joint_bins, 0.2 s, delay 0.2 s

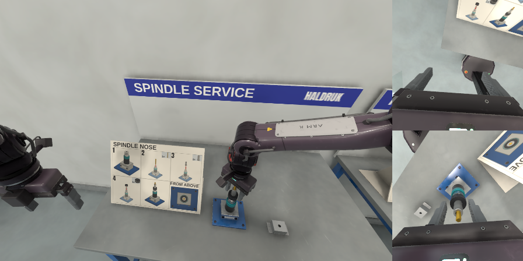R joints 111 33 -125 105 -63 11 -151, 467 -158 169, 0 0 -100, 76 65 0, 48. L joints 0 131 0 127 -62 31 135, 362 363 314, 0 0 -100, 0 -100 0, 110. Torso joints 843. Base. Camera 142 -2 718, 80 -3 -60, -3 -100 0

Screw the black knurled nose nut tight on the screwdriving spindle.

128 128 128 128 128 128 128 110 128 128 128 128 128 128 128 255 128 128 128 128
